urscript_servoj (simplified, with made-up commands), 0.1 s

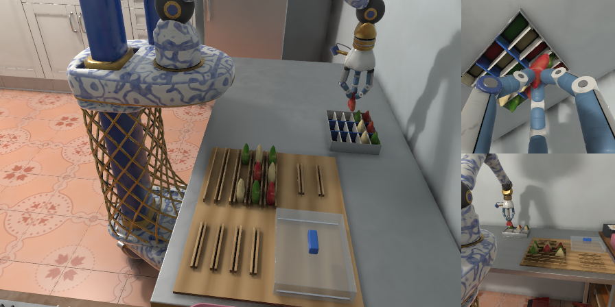R joints -7 48 -10 84 13 46 -28, 613 14 120, 5 3 -100, 94 33 6, 8, tips 0 -13 147, 10 6 146, -10 5 147. Torso joints 579. Base. Camera 354 -1044 629, -10 80 -60, 99 13 2
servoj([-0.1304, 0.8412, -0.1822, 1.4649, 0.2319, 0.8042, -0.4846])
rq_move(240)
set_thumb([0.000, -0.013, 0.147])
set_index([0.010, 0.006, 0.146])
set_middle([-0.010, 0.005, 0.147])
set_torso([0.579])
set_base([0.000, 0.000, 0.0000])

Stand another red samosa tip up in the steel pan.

servoj([-0.1283, 0.8553, -0.1789, 1.4639, 0.2338, 0.7907, -0.4865])
rq_move(255)
set_thumb([0.000, -0.009, 0.145])
set_index([0.008, 0.003, 0.145])
set_middle([-0.007, 0.002, 0.145])
set_base([0.000, 0.000, -0.0001])
